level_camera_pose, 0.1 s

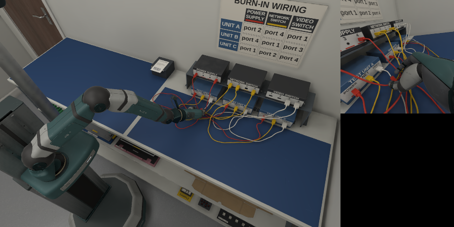R 70 914 739, 30 59 75, 93 -1 -37, 15, tips 15 26 124, 16 68 126, 6 43 74. Base. Camera 1819, -8 78 62, 100 10 0
R517729435530559575593499463015t500500500i500500500m500500500 B500500500

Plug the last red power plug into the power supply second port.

R518729434530559575593499463015t500499500i500501500m500500499
